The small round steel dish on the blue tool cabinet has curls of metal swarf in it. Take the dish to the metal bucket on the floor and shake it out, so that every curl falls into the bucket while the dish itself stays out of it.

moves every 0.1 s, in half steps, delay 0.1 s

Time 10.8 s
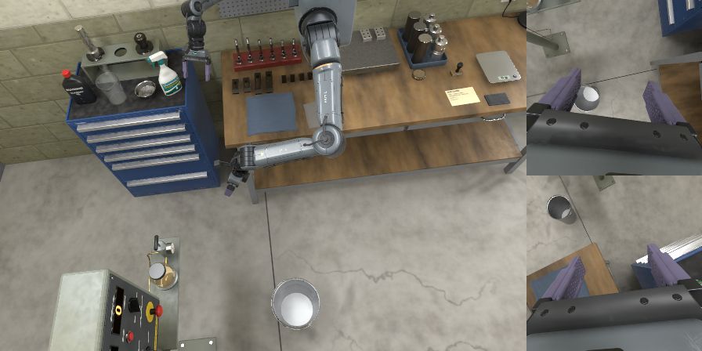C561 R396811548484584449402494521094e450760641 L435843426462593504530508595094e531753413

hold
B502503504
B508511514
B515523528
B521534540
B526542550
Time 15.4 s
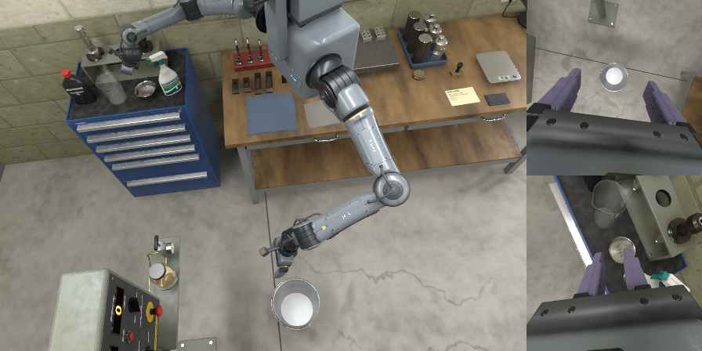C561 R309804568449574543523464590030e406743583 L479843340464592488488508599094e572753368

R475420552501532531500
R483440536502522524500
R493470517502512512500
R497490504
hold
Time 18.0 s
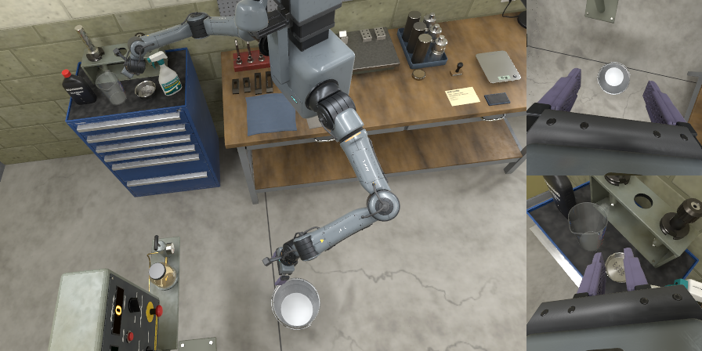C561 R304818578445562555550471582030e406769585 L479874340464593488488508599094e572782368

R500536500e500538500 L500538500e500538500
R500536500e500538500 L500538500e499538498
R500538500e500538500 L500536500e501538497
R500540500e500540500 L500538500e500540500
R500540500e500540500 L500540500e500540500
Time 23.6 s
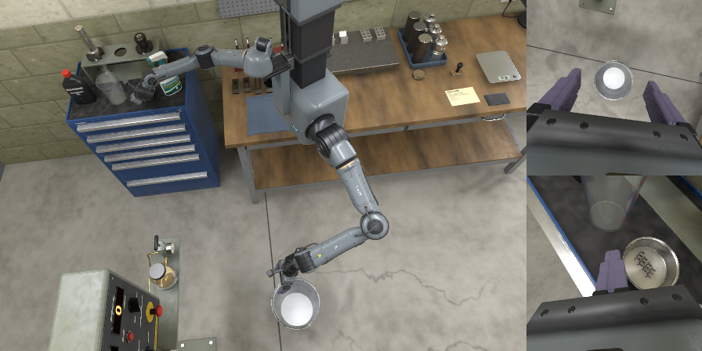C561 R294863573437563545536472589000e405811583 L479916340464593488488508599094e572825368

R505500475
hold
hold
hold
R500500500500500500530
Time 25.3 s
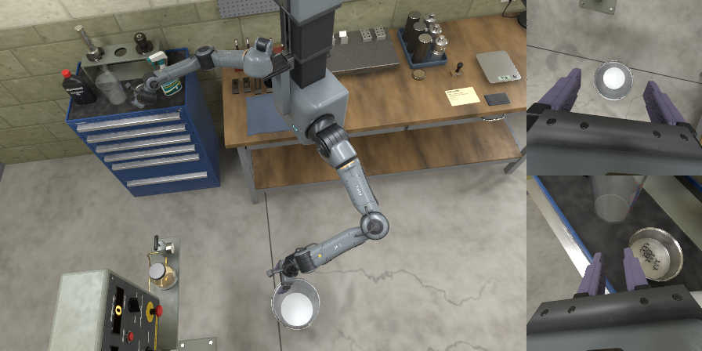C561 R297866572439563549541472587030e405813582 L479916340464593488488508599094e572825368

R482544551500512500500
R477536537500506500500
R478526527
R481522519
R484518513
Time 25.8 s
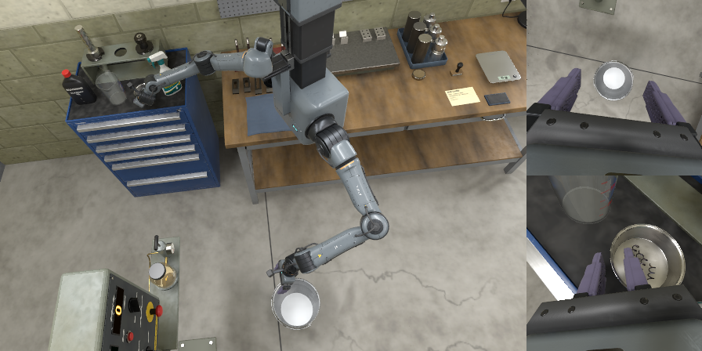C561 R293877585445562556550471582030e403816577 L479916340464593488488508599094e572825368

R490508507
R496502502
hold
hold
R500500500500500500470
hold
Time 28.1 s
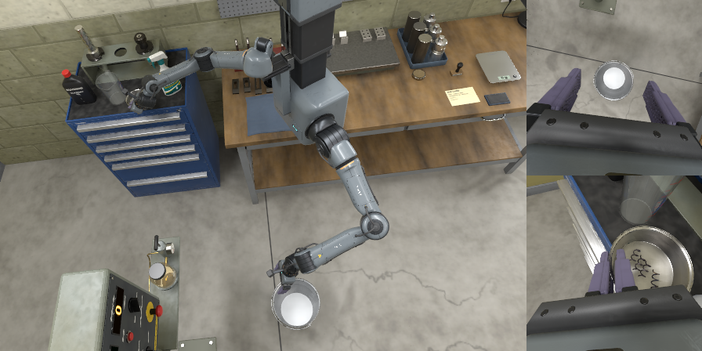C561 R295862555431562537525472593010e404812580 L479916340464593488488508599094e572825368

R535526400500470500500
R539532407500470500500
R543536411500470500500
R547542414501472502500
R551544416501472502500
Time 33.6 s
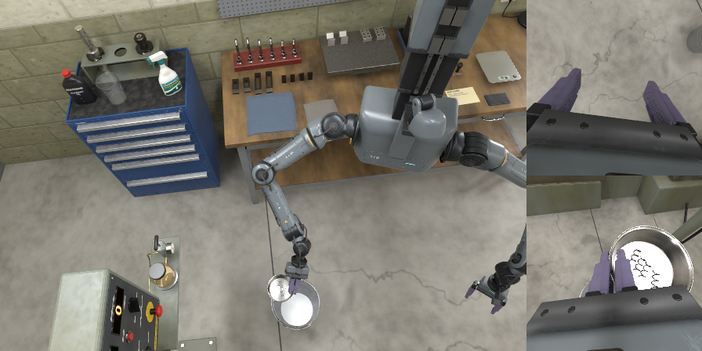C561 R494922328476562425404472508010e471836433 L687921313483593466422508562094e734832397

R500548500e502546499 L498550501e498548501
R498552501e504546498 L500554500e496550502
R497544499e502542499 L500548500e498544501
R500538500e500540500 L500540500e500538500
R500538500e500538500 L500538500e500538500
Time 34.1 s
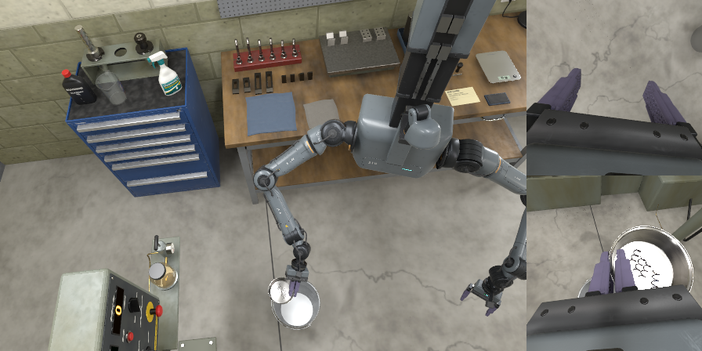C561 R493934328476562425404472508010e472846433 L687933313482593466422508562094e733842397

R500536500e500538500 L500538500e500538500
R500534500e498536501 L500536500e500538500
R500538500e498538501 L499538498e500540500
R499538498e498540501 L499540498e500540500
R499538498e498540501 L500542500e500540500
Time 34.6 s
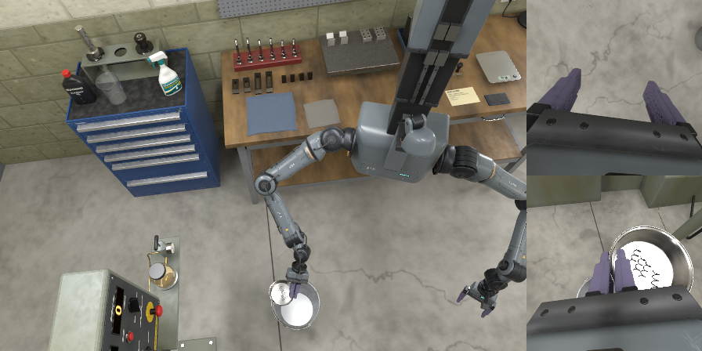C561 R494945328476562425404472508010e472857433 L687944313482593466422508562094e733853397

R498538501e498540501 L500540500e500540500
R498540501e498540501 L500540500e500540500
R500540500e500542500 L500542500e500542500
R499538498e500540500 L500540500e500542500
R500538500e500540500 L500540500e500540500
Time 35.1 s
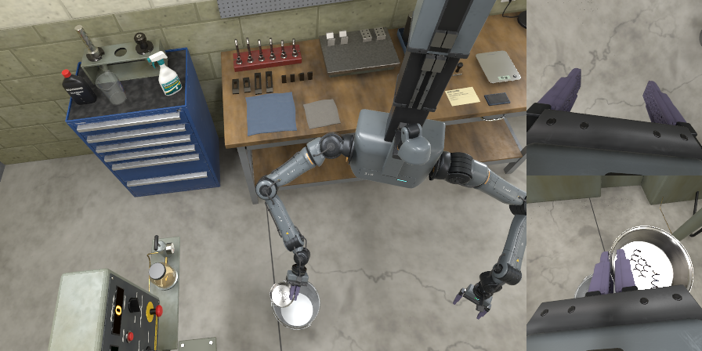C561 R493956328476562425404472508010e472869433 L687956313482593466422508562094e733864397

R500536500e498538501 L499538498e500538500
R500538500e498540501 L499540498e500540500
R497542499e500542500 L500542500e500542500
R497540499e500542500 L500542500e500542500
R500538500e500540500 L500542500e500542500
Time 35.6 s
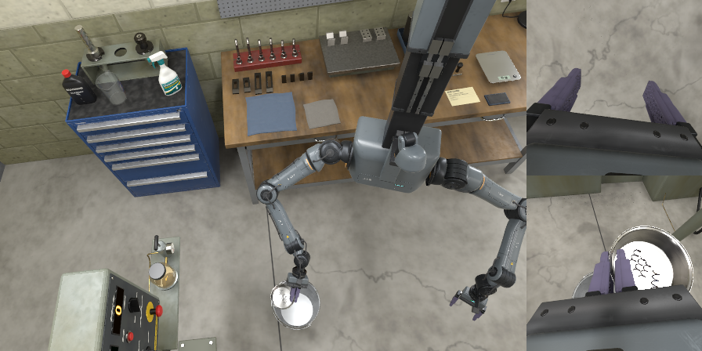C561 R493968328476562425404472508010e472880433 L687967313482593466422508562094e733876397

R500538500e500540500 L499540498e500540500
R500540500e500540500 L499540498e500540500
R500540500e500540500 L500540500e500540500
R500538500e498540501 L498540501e500540500
R500532500e496538502 L498536501e502538499
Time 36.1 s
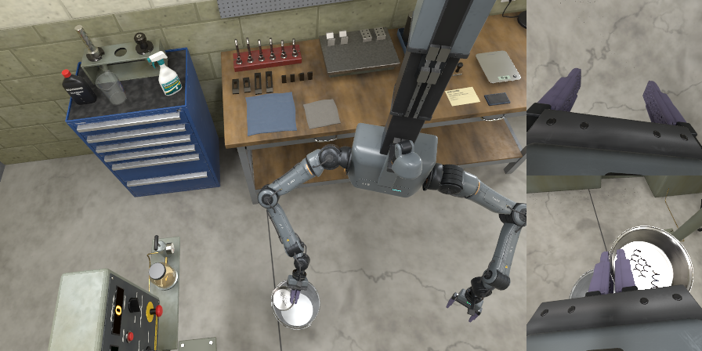C561 R494979328476562425404472508010e472892433 L687978313482593466422508562094e733887397

R499526498e495534503 L500528500e504532500
R497518499e496524502 L500520500e503522501
R499510498e500512500 L499510498
hold
R500500500
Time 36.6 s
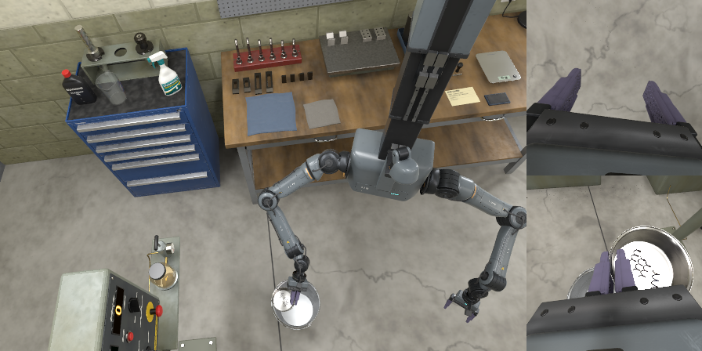C561 R493986328476562425404472508010e471899433 L687985313483593466422508562094e734894397

hold
hold
hold
R511516503
R527534508
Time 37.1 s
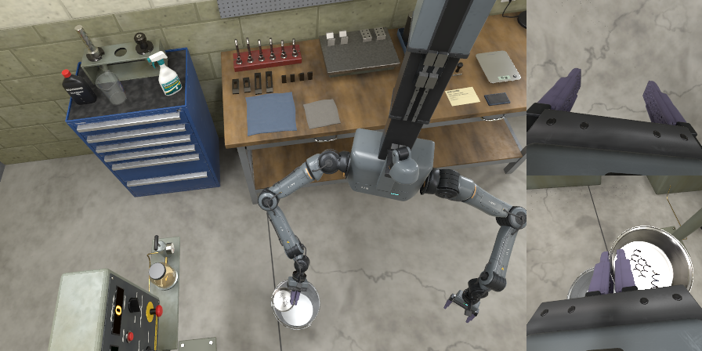C561 R493986328476562425404472508010e471899433 L687985313483593466422508562094e734895397

R550552517
R568564521
R571574523501502502500
R562580519499504498500
R534588504493512488500
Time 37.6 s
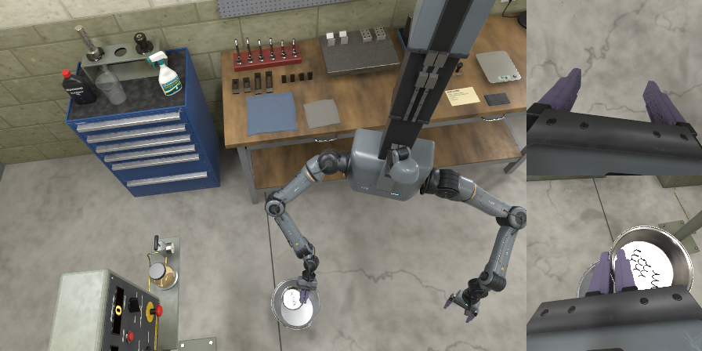C561 R507999332475562426404472508010e480910429 L687985313483593466422508562094e734895397

R508592494490522476500
R492568486484534461500
R487538484478542450500
R484516486475544448500
R478506489471544450500
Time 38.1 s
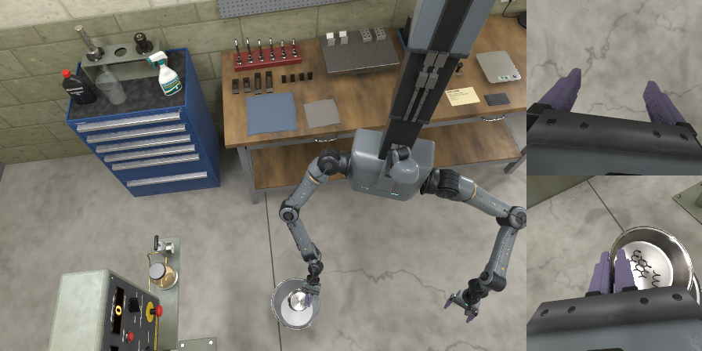C561 R511999330475560424406503533010e496925428 L687985313483593466422508562094e734895397

R476496493468542449500
R475490495467540447500
R472484499467538447500
R471480504466536448500
R470480507465534446500
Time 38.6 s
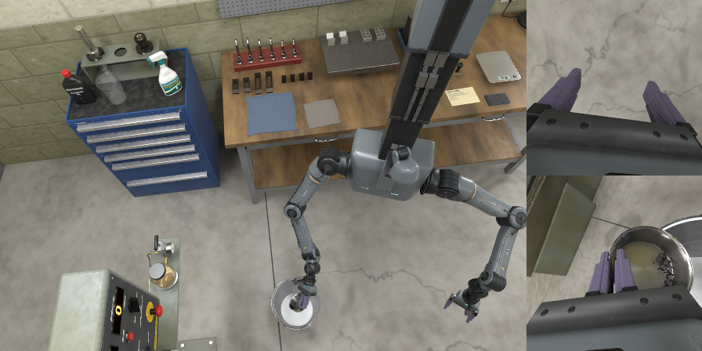C561 R505999329472550418441558556010e502932435 L687985313483593466422508562094e734895397

R472484511464532445500
R471490513464530445500
R470494516464528445500
R470496516465526442500
R471502518465524439500
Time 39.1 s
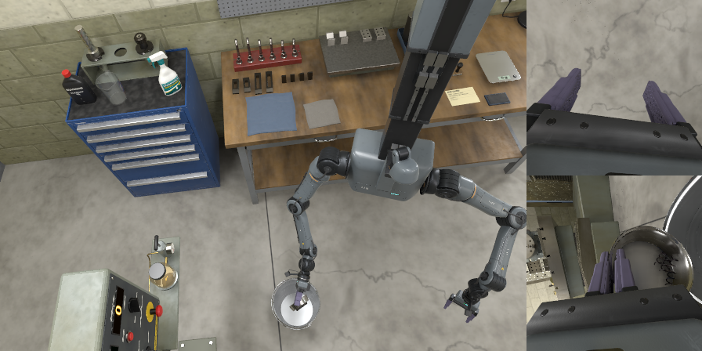C561 R496999332470535411504594535010e508937444 L687985313483593466422508562094e734895397

R473508517467522438500
R474512516467522438500
R479516516469520437500
R482520514474518439500
R485518510480514450500
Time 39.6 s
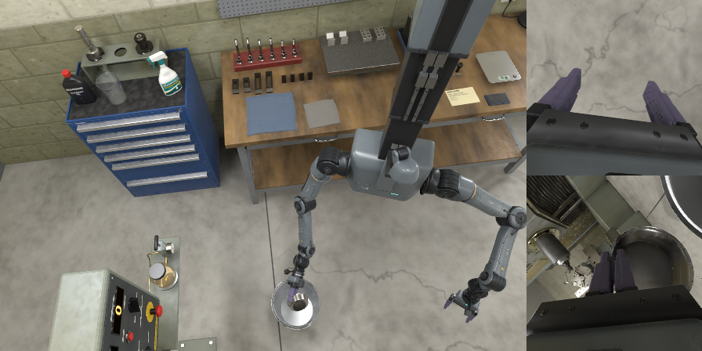C561 R489999337469525408557582504010e515940444 L687985313483593466422508562094e734895397

R489510506487510462500
R494480501491506480500e476496524
R498458501e455492544
R497490504e490498510
R498528501
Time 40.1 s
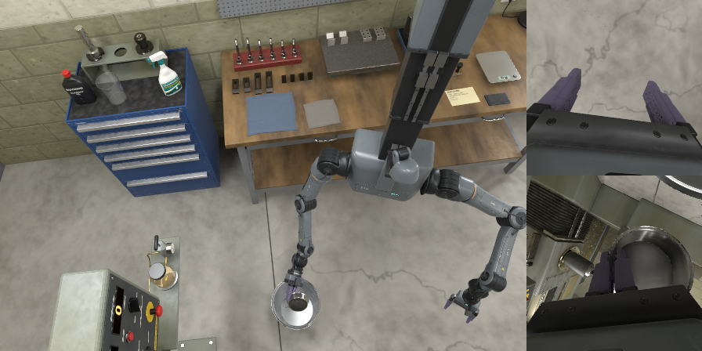C561 R487999338469524408578562490010e514940448 L687985313482592466422508562094e734895397

R504506495
R506468494
R496492502
R494532506
R502532499499500498500
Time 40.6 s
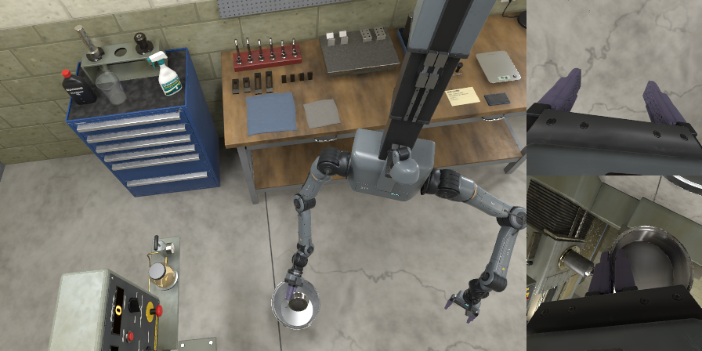C561 R487999338469524408578562490010e515940447 L687985313482593466422508562094e734895397

hold
R503500496
hold
hold
hold
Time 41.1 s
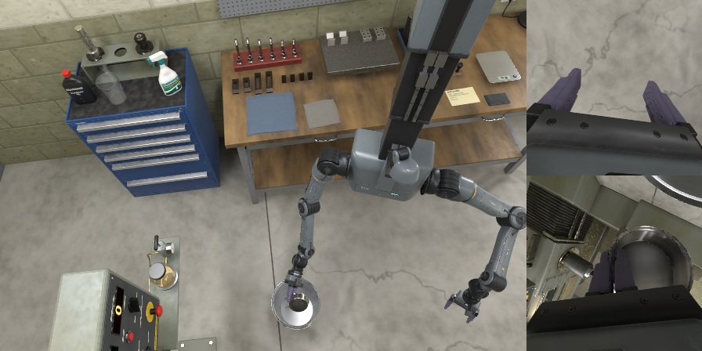C561 R487999338469524408578561490010e519941442 L687985313483593466422508562094e734895397

R501498497
R499498498
hold
hold
hold
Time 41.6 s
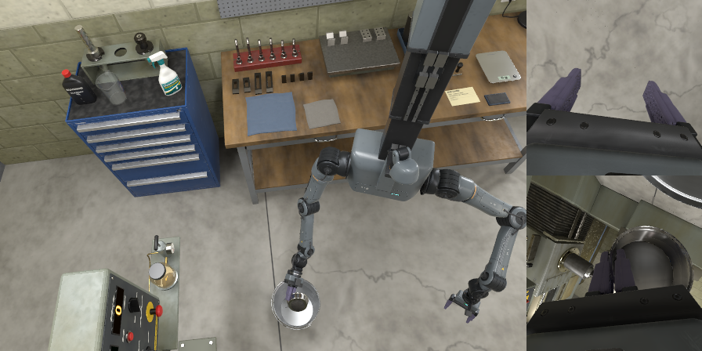C561 R487999338469524408578562490010e519941442 L687985313483593466422508562094e734895397

hold
R504492495504496516500
R509484491513490536500
R516476487522484554500
R520474482529478568500
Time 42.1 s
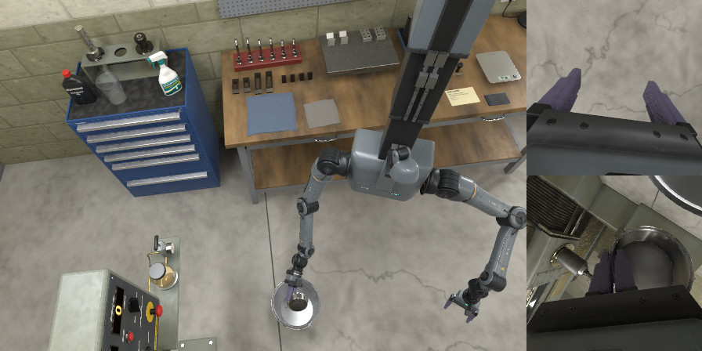C561 R488999337469525408565576499010e515940444 L687985313483593466422508562094e734895397

R527478479534474572500
R531484477538472575500
R536492478539470574500
R538498478541468573500
R537506480542464571500e472478465
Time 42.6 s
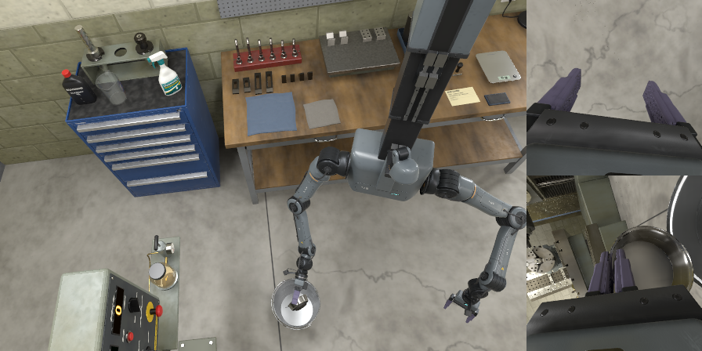C561 R496999332471535411504593536010e506936443 L687985313482593466422508562094e734895397

R537512485543462568500
R535518488543460568500
R533520494542456566500
R532514501539452565500
R529506507537450566500
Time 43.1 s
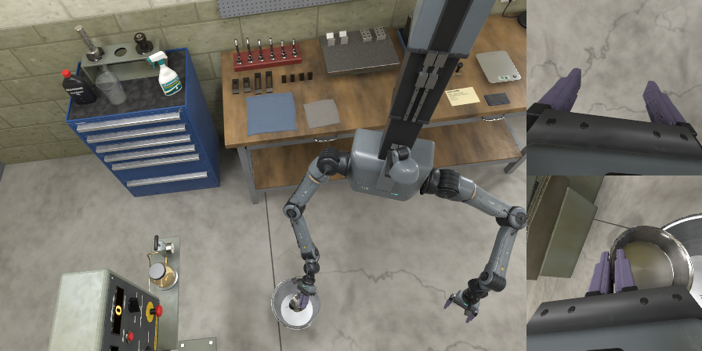C561 R506999329473552419433551554010e500930433 L687985313483593466422508562094e734895397

R522494511535448565500
R515476515532448564500
R509444518527454558500
R501414515520462546500e431430489
R477404503511476526500e430428501
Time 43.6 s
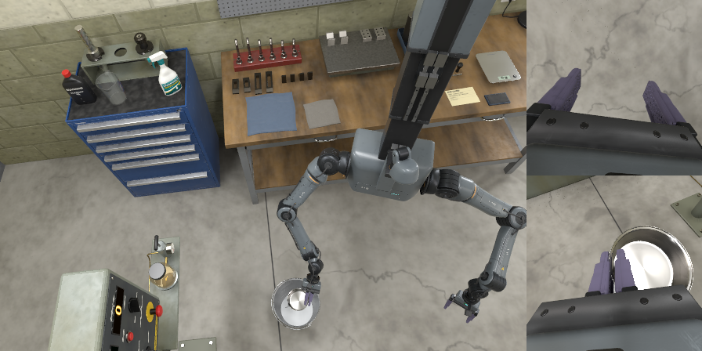C561 R512999332475561425403485519010e490920427 L687985313482593466422508562094e734895397

R450406486
R430416476498498501500
R425424474
R441438479
R461454487
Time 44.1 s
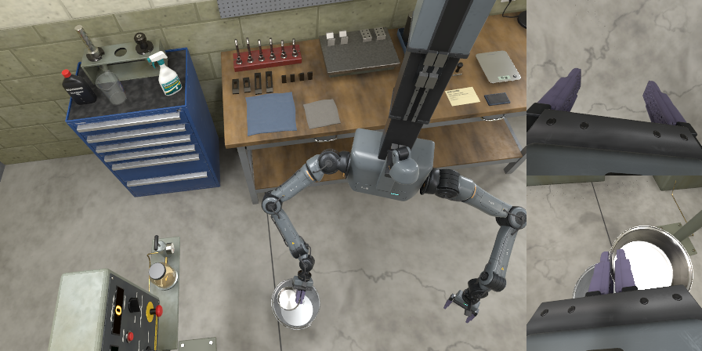C561 R498992330477562425404473508010e474903431 L687985313482592466422508562094e734895397

R483474493 L502500499
R496490497501500502500
hold
hold
R497498499499500503500
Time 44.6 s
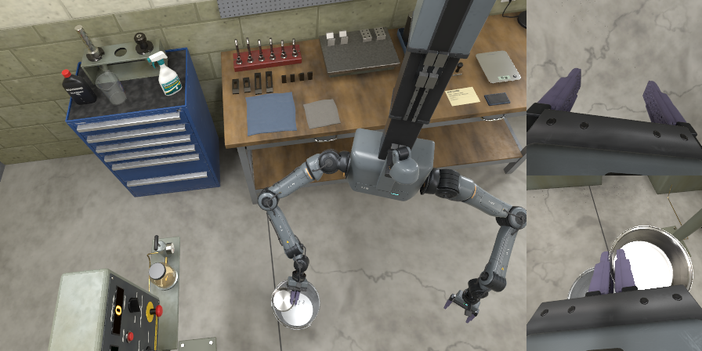C561 R493986328476562425404473507010e471899433 L687985313483593466422508562094e734895397

hold
R500496500 L500498500
R500490500e500492500 L500492500e500492500
R500482500e500482500 L500484500e500484500
R499474498e500474500 L499474498e500476500
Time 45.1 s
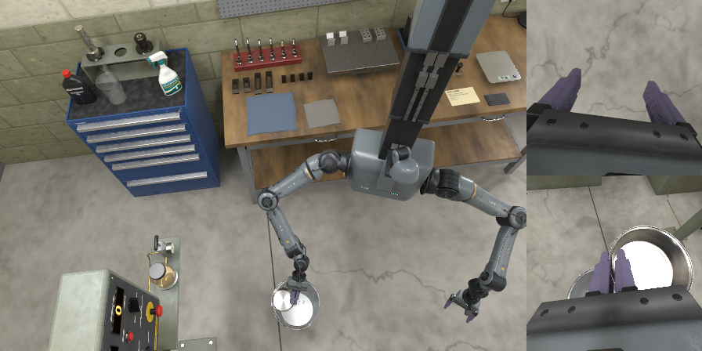C561 R493984328476562425404472508010e471897433 L687984313483593466422508562094e734893397

R499466498e500466500 L499468498e500468500
R500458500e500460500 L499460498e500460500
R500452500e498454501 L499452498e502454499
R500448500e496454502 L500448500e502452499
R499450498e496456502 L500452500e503454501
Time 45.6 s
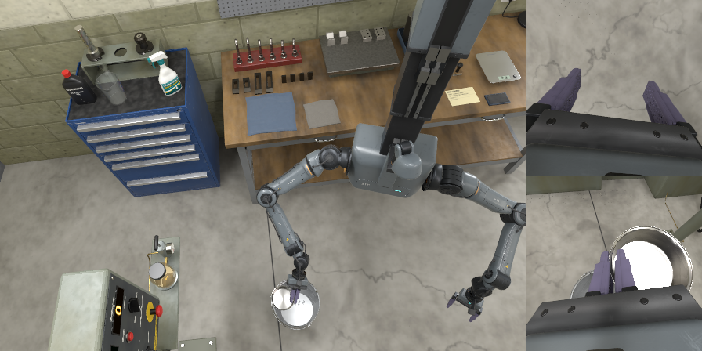C561 R493975328476562425404472508010e470888433 L687974313483593466422508562094e734884397

R499456498e498458501 L500458500e500458500
R498458501e500460500 L500460500e500460500
R498462501e500460500 L499464498e498462501
R500460500e500460500 L500464500e500462500
R499460498e500462500 L500462500e500462500
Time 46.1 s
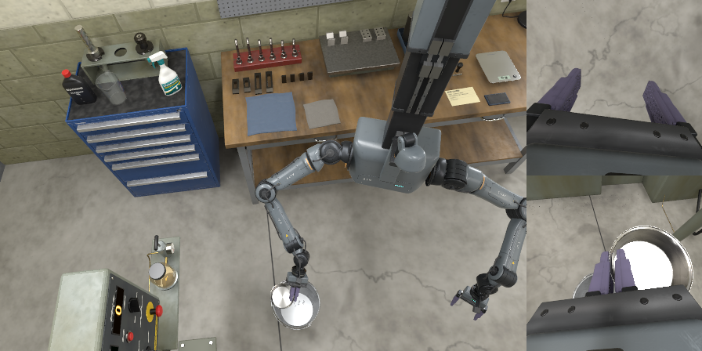C561 R493963328476562425404472508010e470876434 L687962313482593466422508562094e734872397

R499462498e500462500 L499462498e500462500
R500460500e500460500 L499460498e500460500
R500458500e500458500 L500460500e500460500
R499456498e498458501 L500458500e500458500
R500458500e498460501 L498460501e500460500
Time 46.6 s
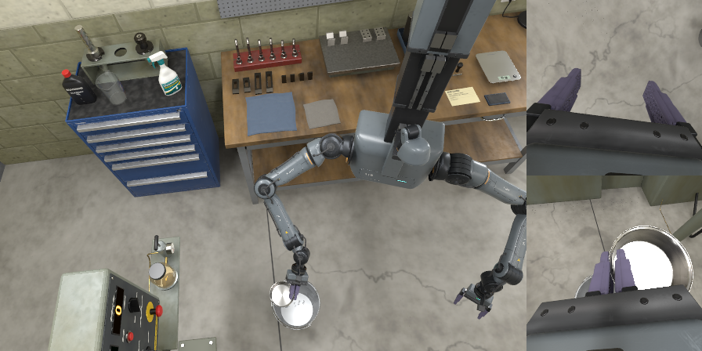C561 R493952328476562425404472508010e470865433 L687951313483593466422508562094e734861397

R500460500e500462500 L499462498e500462500
R498462501e500462500 L500464500e498464501
R499460498e500460500 L500460500e500462500
R499460498e500460500 L500460500e500460500
R500458500e500460500 L499462498e500460500
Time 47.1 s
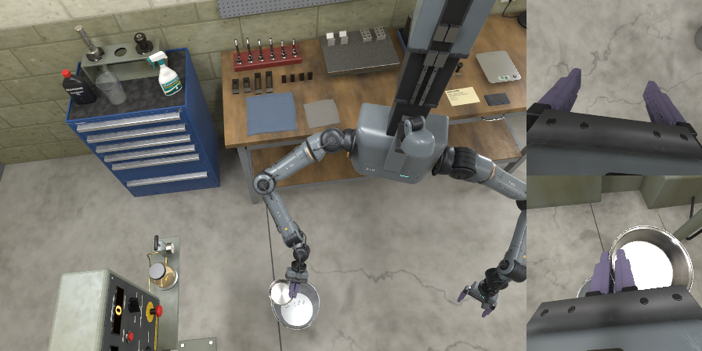C561 R493941328476562425404472508010e470855433 L687940313483593466422508562094e734850397

R500458500e500460500 L499462498e500460500
R498460501e500460500 L500462500e500462500
R500460500e500460500 L500458500e500460500
R500458500e500460500 L500458500e500460500
R499460498e500460500 L500462500e500462500
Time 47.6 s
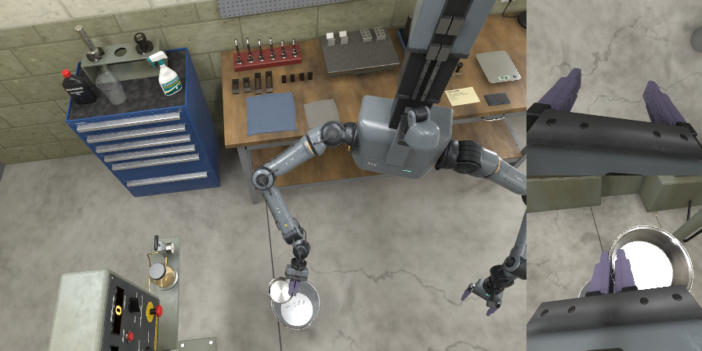C561 R493930328476562425404472508010e470844433 L687929313482593466422508562094e734839397

R499460498e500462500 L498464501e500462500
R500460500e500462500 L497464499e500462500
R500464500e500462500 L499464498e498464501
R498468501e504464498 L500470500e496468502
R500476500e504472498 L500478500e496474502
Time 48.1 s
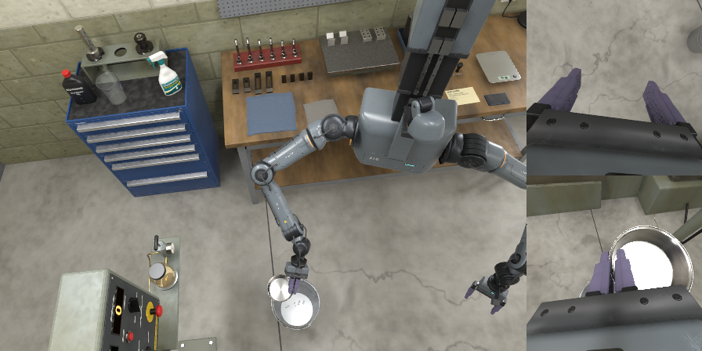C561 R493919328476562425404472508010e470831433 L687918313483592466422508562094e734827397

R500486500e502484499 L500486500
hold
hold
hold
hold
hold
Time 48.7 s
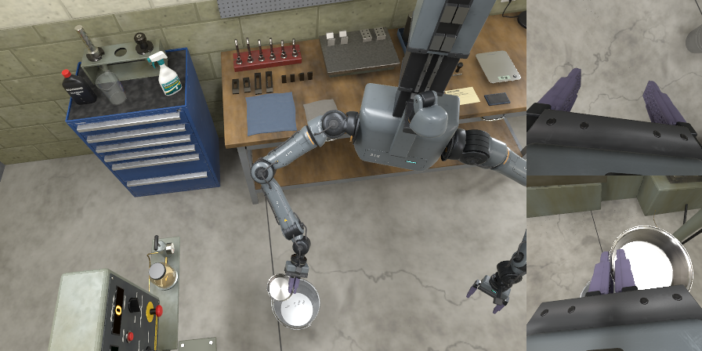C561 R493916328476562425404472508010e471829433 L687916313483593466422508562094e734825397

B500499499
B501494493
B503485484
B504475473
B505466462
B506458453
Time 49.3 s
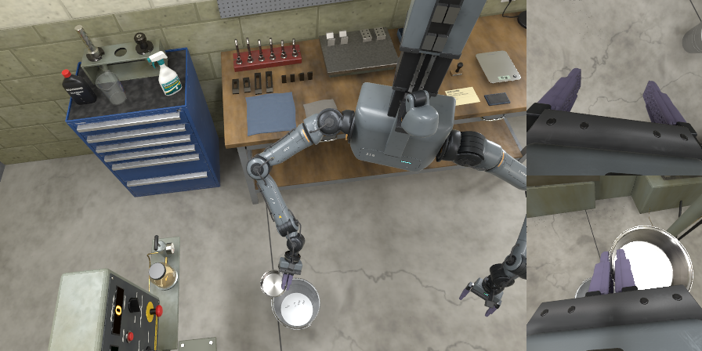C561 R482916334473562426405472512010e464829440 L675915310481593467425508566094e725825392

B507451446
B508445439
B508440433
B508437429
B508435427
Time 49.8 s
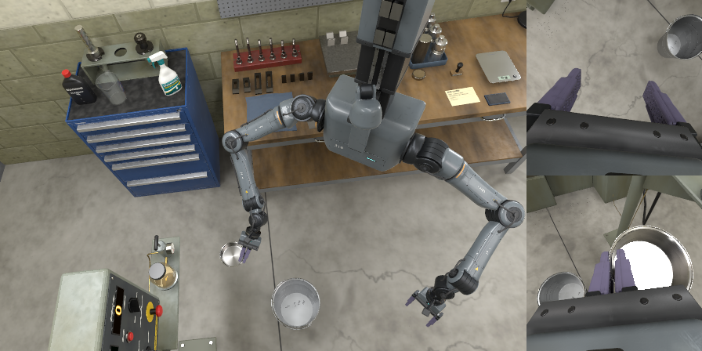C561 R431916369457562434410472533010e437829476 L614916303474592472441508580094e682825373

B508434426
B508434427
B508437430
B507441434
B507446440
